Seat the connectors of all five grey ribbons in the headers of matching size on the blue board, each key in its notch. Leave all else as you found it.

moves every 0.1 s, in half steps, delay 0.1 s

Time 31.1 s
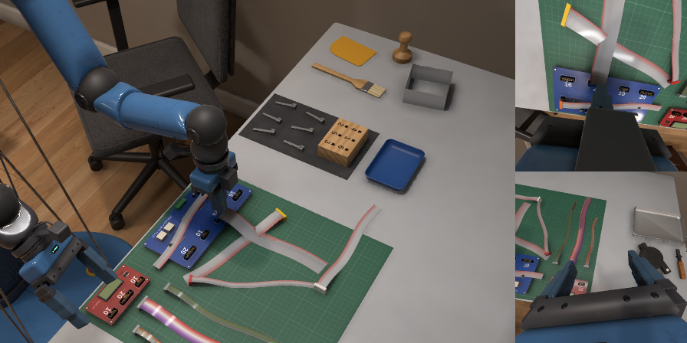C547 R425746399563571468474480406094e327745450 L470771469506600494451498413000e406734521

L479496421479476486500
L475498411482472492500
L471498410493470504500
L470502414501472514500
L470512427510476518500
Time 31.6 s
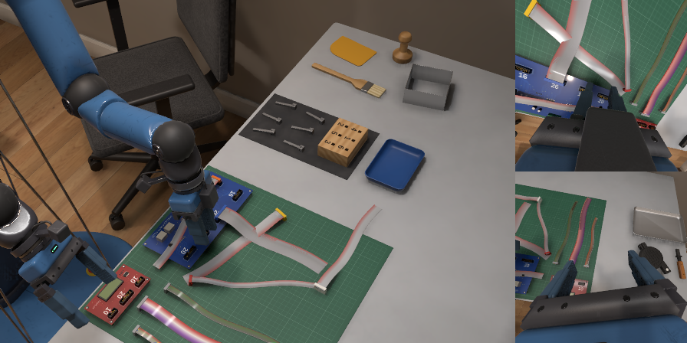C547 R424746399563571467474480406094e327745451 L464770449516597484471489405031e402733515

L473520440517478521500
L479522459516484519500
L485522477515490515500
L492516491
hold
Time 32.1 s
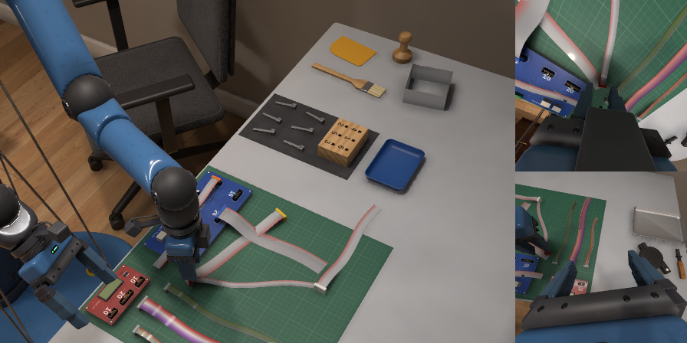C547 R425746399563571467474480406094e327745451 L458776434500600500491500400031e410719498

L500502500
hold
hold
L500498500
hold
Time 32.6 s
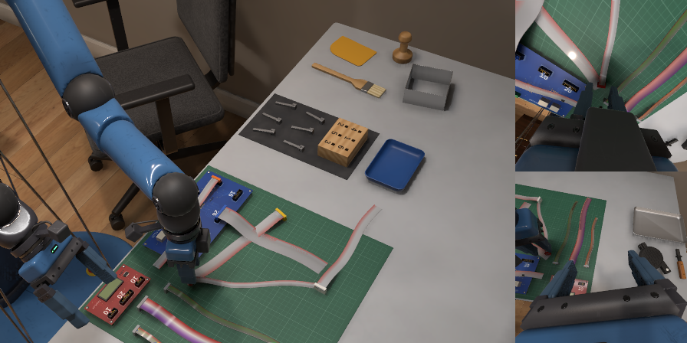C547 R424746399563571468474480406094e327745451 L458777434500600500491500400031e410719498

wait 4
L498498500
hold
hold
hold
L498512498
L495524497500498502500
L496526499
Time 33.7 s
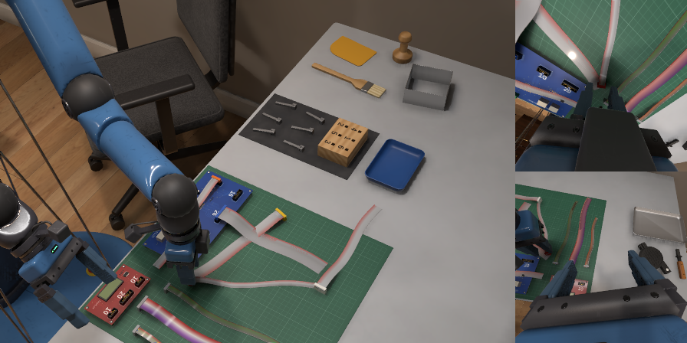C547 R424746399563571468474480406094e327745451 L457779433500600500491500400031e409719498

L498522498500498500500
L498514500
hold
L500500500
hold
hold
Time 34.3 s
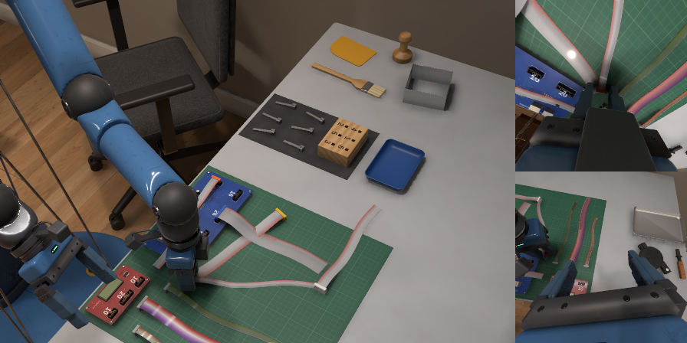C547 R424746399563571468474480406094e327745451 L457782433500600500492500400031e409719498

L500498500500500500469
hold
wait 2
L500500500
hold
L500498500
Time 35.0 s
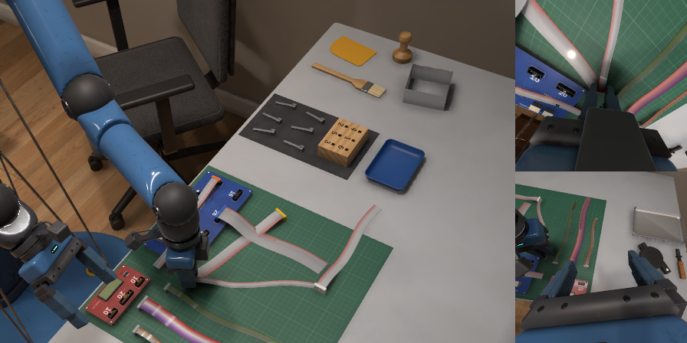C547 R424746399563571468474480406094e327745451 L457782433500600500492500400017e409719498

L500490500
L500478502500502500500
L500462510500506500500
L504452520502510500500
L508460537502520502500
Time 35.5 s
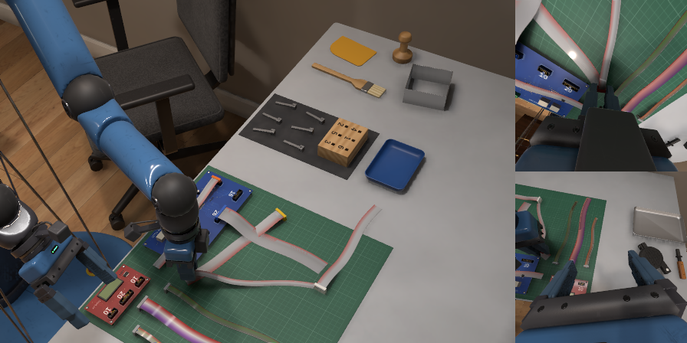C547 R424746399563571468474480406094e327745450 L457775435500600500487500401017e409721499

L512474557503530504500
L515488570503538505500
L516498576503542505500
L515504572501540506500
L513510561501534504500
